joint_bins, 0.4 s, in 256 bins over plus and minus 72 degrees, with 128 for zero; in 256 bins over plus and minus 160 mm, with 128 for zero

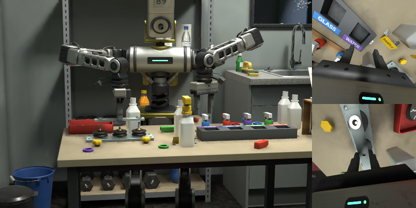R joints 100 38 -102 96 -83 83 -42, 469 -161 92, 0 0 -100, -99 -15 0, 28. L joints 117 39 -121 102 -71 73 91, 447 179 113, 0 0 -100, 59 -80 0, 56. Torso joints 341. Base. Camera 2453 14 464, -99 -1 -16, -1 100 0

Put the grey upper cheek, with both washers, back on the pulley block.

127 128 128 128 127 127 128 1 128 128 128 128 128 128 128 129 128 128 128 128
